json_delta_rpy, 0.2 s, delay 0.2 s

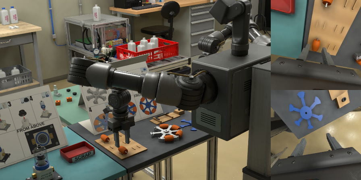R 409 -243 953, 0 0 -100, 94 -34 0, 70. L 427 293 900, 0 0 -100, -6 -100 0, 42. Base. Camera -805 1187 1697, 73 -58 -34, -64 -77 -5

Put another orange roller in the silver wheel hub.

{"left": {"position": {"x": -0.1, "y": 0.0, "z": -15.7}}}
